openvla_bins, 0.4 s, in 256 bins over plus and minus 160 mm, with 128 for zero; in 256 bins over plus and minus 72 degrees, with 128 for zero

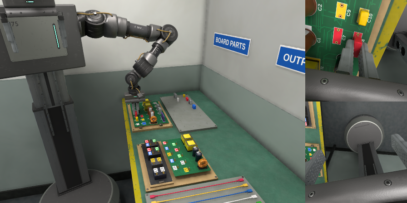R -307 -155 541, 3 91 42, -87 23 -44, 110. L -96 61 1122, 2 91 42, -98 10 -17, 10. Base. Camera 564, -3 -91 -42

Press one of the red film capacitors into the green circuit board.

128 128 128 128 128 128 255 128 131 128 128 128 128 0 128 128 128
